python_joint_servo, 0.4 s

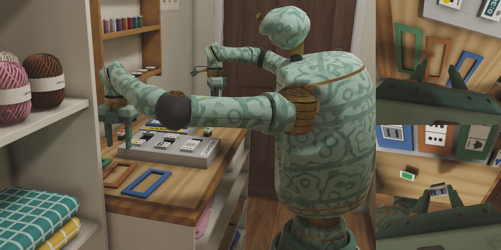R joints 113 61 -87 121 142 -121 -101, 442 -263 115, -1 0 -100, 40 -92 0, 43. L joints 108 35 -85 73 133 -122 -9, 619 239 107, 0 0 -100, -100 0 0, 53. Torso joints 214. Base. Camera 74 1246 532, 29 -91 -31, -95 -30 0
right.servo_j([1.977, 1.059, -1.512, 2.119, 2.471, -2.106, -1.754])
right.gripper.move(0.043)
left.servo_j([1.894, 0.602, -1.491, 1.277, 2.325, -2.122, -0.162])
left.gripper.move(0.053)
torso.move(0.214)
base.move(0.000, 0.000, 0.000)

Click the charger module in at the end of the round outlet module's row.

right.servo_j([1.914, 0.716, -1.438, 2.073, 2.467, -2.106, -1.968])
right.gripper.move(0.033)
left.servo_j([1.894, 0.603, -1.491, 1.278, 2.325, -2.122, -0.162])
